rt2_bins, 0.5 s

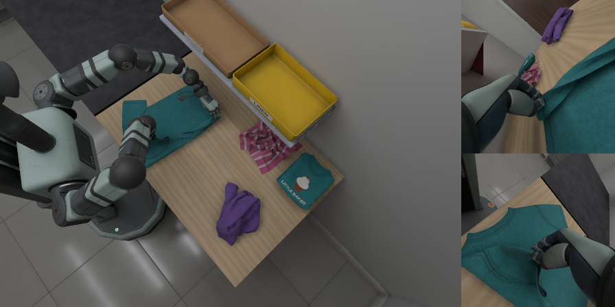R 338 36 891, 7 -29 -95, -25 92 -30, 0, tips 12 41 101, 18 49 106, 2 46 105, -10 40 102. L 638 70 860, 15 -24 -96, -42 86 -28, 0, tips 14 -41 100, 14 -52 105, 4 -48 104, -10 -45 102. Base. Camera 464 -465 1963, 16 29 -95, 94 -34 6

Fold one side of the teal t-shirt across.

0 123 145 102 117 125 130 255 128 128 128 128 128 128 128 128 128 128 128 128 127 132 119 120 124 124 255 128 128 128 128 128 128 128 128 128 128 128 128 128 128 128
